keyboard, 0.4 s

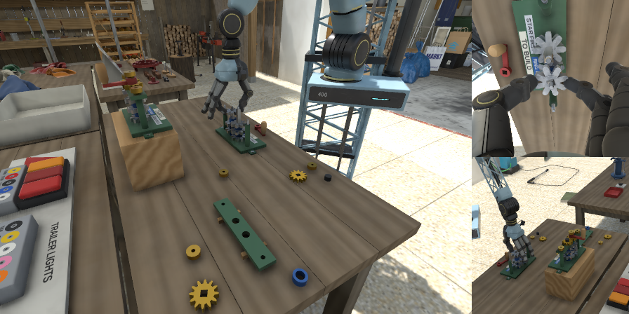R -19 311 869, 0 100 0, -93 0 -36, 42, tips 0 -33 175, 30 95 176, 0 33 178, -30 102 174. Base. Camera 436, -1 52 85, 100 2 0

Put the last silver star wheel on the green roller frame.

> d1 f14 x15
